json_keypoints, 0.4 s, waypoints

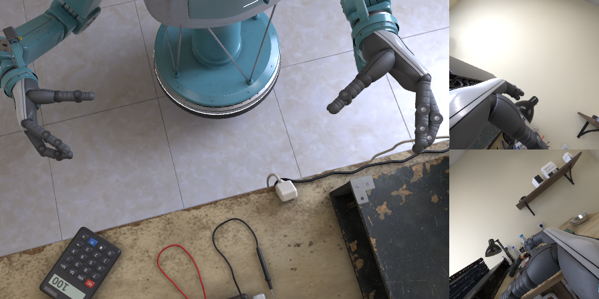R 431 -358 927, 46 89 -3, 87 -45 23, 96, tips 15 -12 123, 21 106 124, 4 106 125. L 614 76 1121, 72 -70 -2, -69 -70 -21, 96, tips 15 12 123, 21 -106 124, 4 -106 125. Camera 740 -164 1668, -25 6 -97, 25 97 0
{"right": {"points": [375.5, -464.3, 931.0, 381.0, -332.1, 914.3, 481.5, -384.0, 940.4], "thumb": [15.0, -12.0, 123.1], "index": [21.2, 105.6, 124.3], "middle": [4.0, 106.3, 125.3]}, "left": {"points": [527.9, 160.1, 1123.0, 574.0, 35.8, 1108.9, 653.5, 116.7, 1133.5], "thumb": [15.1, 11.9, 123.1], "index": [21.2, -105.6, 124.3], "middle": [4.1, -106.2, 125.3]}}

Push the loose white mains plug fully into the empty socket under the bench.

{"right": {"points": [373.8, -464.3, 899.5, 379.5, -332.2, 882.4, 479.8, -384.0, 909.3]}, "left": {"points": [525.7, 161.3, 1092.9, 571.8, 37.0, 1079.5, 651.1, 117.8, 1104.4]}}
